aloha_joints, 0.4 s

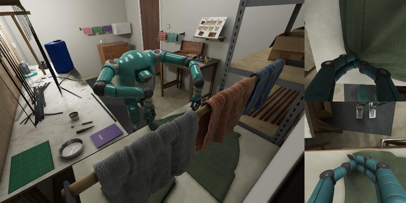R joints 79 55 -77 103 -95 80 153, 440 -172 879, -2 -1 -100, -2 100 -1, 0, tips 0 -6 142, 12 8 145, -12 8 145. L joints 84 45 -79 69 -89 80 -50, 556 201 877, -3 1 -100, 0 -100 -1, 0, tips 0 5 142, 12 -7 145, -12 -8 145. Torso joints 486. Base. Camera 1110 -586 1554, -70 47 -54, 58 81 -5
[1.462, 0.788, -1.383, 1.200, -1.552, 1.400, -0.870, 0.00, 0.000, 0.005, 0.142, 0.012, -0.007, 0.145, -0.012, -0.008, 0.145, 1.384, 0.968, -1.343, 1.798, -1.658, 1.403, 2.676, 0.00, 0.000, -0.006, 0.142, 0.012, 0.008, 0.145, -0.012, 0.008, 0.145, 0.486, 0.000, 0.000, 0.000]

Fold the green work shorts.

[1.451, 0.867, -1.378, 1.374, -1.527, 1.436, -0.779, 0.00, 0.000, -0.011, 0.133, 0.012, 0.007, 0.139, -0.012, 0.006, 0.139, 1.379, 1.016, -1.327, 1.920, -1.608, 1.435, 2.708, 0.00, 0.000, 0.010, 0.133, 0.012, -0.007, 0.138, -0.012, -0.007, 0.138, 0.486, 0.000, 0.000, 0.000]
